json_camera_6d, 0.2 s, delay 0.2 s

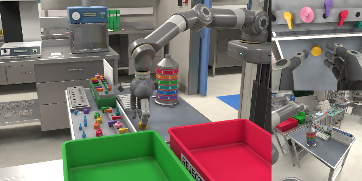R 28 111 1271, 1 94 35, -17 -35 92, 49, tips 0 -37 176, 30 35 178, 0 35 178, -30 35 178. Base. Camera 539, -1 -95 -30
{"arm": {"position": [0.028, 0.111, 1.271], "rotation": [-0.986, 0.069, -0.152, -0.167, -0.345, 0.924], "gripper": 0.049, "thumb": [0.000, -0.037, 0.176], "index": [0.030, 0.035, 0.178], "middle": [0.000, 0.035, 0.178], "ring": [-0.030, 0.035, 0.178]}, "base": [0.000, 0.000, 0.000]}

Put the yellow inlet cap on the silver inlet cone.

{"arm": {"position": [0.028, 0.119, 1.273], "rotation": [-0.986, 0.067, -0.153, -0.167, -0.344, 0.924], "gripper": 0.047, "thumb": [0.000, -0.035, 0.176], "index": [0.030, 0.033, 0.178], "middle": [0.000, 0.033, 0.178], "ring": [-0.030, 0.033, 0.178]}, "base": [0.000, 0.000, 0.000]}
